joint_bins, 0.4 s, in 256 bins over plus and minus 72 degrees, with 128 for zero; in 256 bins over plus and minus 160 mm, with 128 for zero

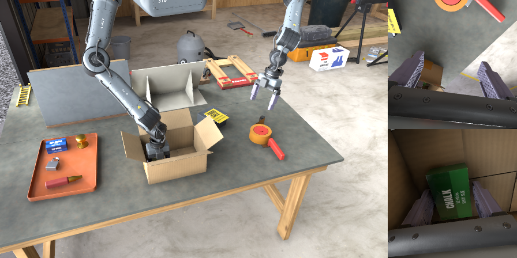R joints 38 31 -91 66 -43 -27 120, 367 -226 28, 0 0 -100, 12 99 0, 68. L joints 59 59 -88 105 -57 -11 51, 414 260 268, 6 -25 -97, 97 23 0, 94. Torso joints 683. Base. Camera 1311 -503 999, -71 34 -62, 42 91 1

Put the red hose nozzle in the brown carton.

129 133 130 138 123 124 132 186 128 128 128 128 128 128 128 255 128 128 128 128
